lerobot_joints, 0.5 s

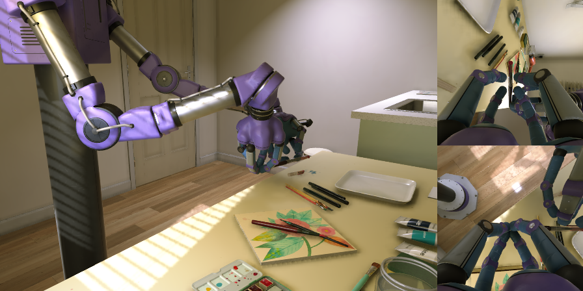R joints 16 0 92 72 -130 89, 580 -152 821, 6 41 -91, 82 -54 -18, 3, tips 0 -11 177, 12 -2 178, -2 12 178, -12 2 178. L joints 39 -9 40 89 -91 148, 694 -98 841, 6 -92 -39, 63 -27 73, 29, tips 0 24 178, 24 0 178, 0 -24 179, -24 0 179. Camera 395 -1041 1117, 7 97 -25, 100 -8 0
{"right_j1.pos": 16.3, "right_j2.pos": 0.4, "right_j3.pos": 92.3, "right_j4.pos": 72.2, "right_j5.pos": -130.1, "right_j6.pos": 89.2, "right_grip.pos": 2, "right_thumb_x.pos": 0.0, "right_thumb_y.pos": -10.5, "right_thumb_z.pos": 177.2, "right_index_x.pos": 11.7, "right_index_y.pos": -1.9, "right_index_z.pos": 177.7, "right_middle_x.pos": -2.0, "right_middle_y.pos": 12.1, "right_middle_z.pos": 177.9, "right_ring_x.pos": -12.4, "right_ring_y.pos": 2.0, "right_ring_z.pos": 178.3, "left_j1.pos": 39.2, "left_j2.pos": -9.0, "left_j3.pos": 39.5, "left_j4.pos": 88.7, "left_j5.pos": -90.9, "left_j6.pos": 148.2, "left_grip.pos": 15, "left_thumb_x.pos": 0.0, "left_thumb_y.pos": 24.2, "left_thumb_z.pos": 178.5, "left_index_x.pos": 23.9, "left_index_y.pos": 0.2, "left_index_z.pos": 178.5, "left_middle_x.pos": -0.1, "left_middle_y.pos": -24.1, "left_middle_z.pos": 178.6, "left_ring_x.pos": -24.2, "left_ring_y.pos": 0.1, "left_ring_z.pos": 178.9}

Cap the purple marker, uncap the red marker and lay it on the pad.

{"right_j1.pos": 16.3, "right_j2.pos": 0.5, "right_j3.pos": 92.3, "right_j4.pos": 72.2, "right_j5.pos": -130.0, "right_j6.pos": 89.1, "right_grip.pos": 0, "right_thumb_x.pos": 0.0, "right_thumb_y.pos": 7.5, "right_thumb_z.pos": 165.1, "right_index_x.pos": -17.4, "right_index_y.pos": 0.4, "right_index_z.pos": 156.6, "right_middle_x.pos": 0.2, "right_middle_y.pos": -16.7, "right_middle_z.pos": 156.9, "right_ring_x.pos": 17.6, "right_ring_y.pos": -0.3, "right_ring_z.pos": 156.2, "left_j1.pos": 40.8, "left_j2.pos": -10.6, "left_j3.pos": 35.1, "left_j4.pos": 87.1, "left_j5.pos": -87.5, "left_j6.pos": 145.0, "left_grip.pos": 15, "left_thumb_x.pos": 0.0, "left_thumb_y.pos": 24.5, "left_thumb_z.pos": 178.9, "left_index_x.pos": 24.3, "left_index_y.pos": 0.6, "left_index_z.pos": 178.3, "left_middle_x.pos": 0.0, "left_middle_y.pos": -24.4, "left_middle_z.pos": 178.8, "left_ring_x.pos": -24.6, "left_ring_y.pos": 0.2, "left_ring_z.pos": 179.0}
